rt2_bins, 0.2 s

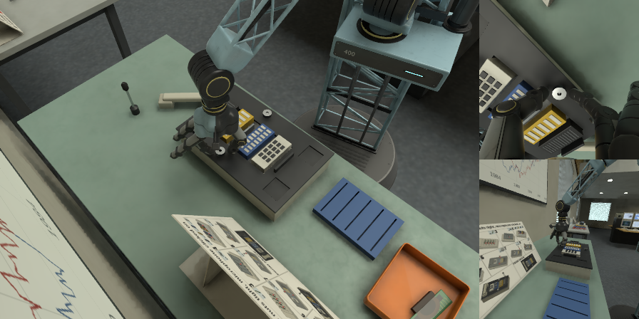R 669 -246 106, 0 0 -100, 48 -88 0, 35, tips 0 -30 176, 30 125 157, 0 28 178, -30 125 157. Base. Camera 1115 102 899, -46 -30 -84, -50 87 -3

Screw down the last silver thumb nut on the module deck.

0 129 129 128 128 126 203 196 128 128 128 128 128 128 128 128 128 128 128 128 128 128 128
